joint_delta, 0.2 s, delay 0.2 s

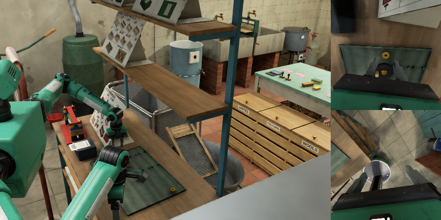R joints 73 53 -53 116 -90 115 -120, 506 -279 1186, 0 0 -100, 0 -100 0, 110. L joints 90 87 -114 113 80 -68 139, 421 507 940, -1 -1 -100, 93 37 -1, 42. Torso joints 742. Base. Camera 621 -1097 1957, 5 90 -44, 100 -5 0

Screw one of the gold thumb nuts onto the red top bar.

L464480489480483543586500 B500500500
